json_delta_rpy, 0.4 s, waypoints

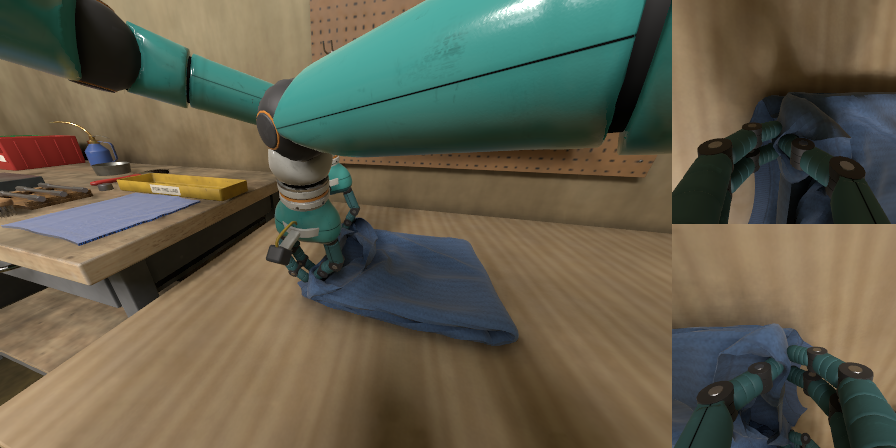R 380 295 52, 22 20 -95, -42 90 9, 0, tips 0 -8 146, 12 10 146, -12 8 148. L 548 372 54, 19 -17 -97, 41 -88 24, 0, tips 0 3 145, 12 -10 147, -12 -11 145. Base. Head 42 24. Camera 177 62 274, 68 61 -41, 67 -74 0

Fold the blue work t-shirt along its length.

{"right": {"position": {"x": -6.0, "y": 14.1, "z": -1.5}, "rotation": {"roll": 3.3, "pitch": 1.0, "yaw": 0.0}, "grip": 0.25, "thumb": {"thumb_x": 0.0, "thumb_y": -17.2, "thumb_z": -0.4}, "index": {"index_x": 0.0, "index_y": 12.8, "index_z": 1.7}, "middle": {"middle_x": 0.0, "middle_y": 16.0, "middle_z": -1.9}}, "left": {"position": {"x": -6.2, "y": 14.4, "z": -1.4}, "rotation": {"roll": 2.1, "pitch": 1.1, "yaw": 0.5}, "grip": 0.24, "thumb": {"thumb_x": 0.0, "thumb_y": 22.0, "thumb_z": 1.3}, "index": {"index_x": 0.0, "index_y": -13.0, "index_z": 0.0}, "middle": {"middle_x": 0.0, "middle_y": -11.9, "middle_z": 1.6}}, "head": {"pan": -0.1, "tilt": 0.0}}
